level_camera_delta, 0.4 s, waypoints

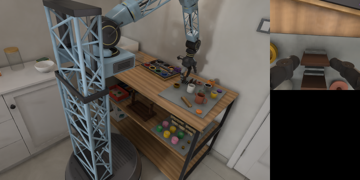R 452 651 1221, 0 100 1, 68 -1 73, 57, tips 0 -42 176, 30 125 157, 0 39 178, -30 124 157. Base. Camera 1499, 3 55 83, 100 -5 0

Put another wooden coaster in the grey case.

R500500500500500500479t500510499i500494505m500484497r500496504 B500500500
